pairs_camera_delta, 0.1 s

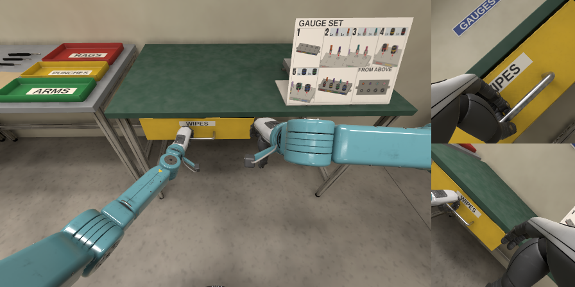R 116 13 507, -2 53 85, -9 -85 52, 81, tips 16 -1 125, 21 95 126, 4 95 126. L -109 -26 791, 9 0 100, -10 100 1, 5, tips 14 -32 124, 22 -52 124, 5 -51 122. Base. Head 0 49. Camera 1312, 0 -66 -75

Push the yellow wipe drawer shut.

R: position x=+0 y=+0 z=+0 grip=-1 thumb thumb_x=+0 thumb_y=+0 thumb_z=+0 index index_x=+0 index_y=+0 index_z=+0 middle middle_x=+0 middle_y=+0 middle_z=+0 | L: position x=-1 y=+2 z=+1 rotation rx=-0.3 ry=-0.1 rz=+0.0 grip=+27 thumb thumb_x=+1 thumb_y=+13 thumb_z=+0 index index_x=+0 index_y=-16 index_z=+1 middle middle_x=+0 middle_y=-17 middle_z=+3 | base forward=+0 left=+0 turn_left=+0.0
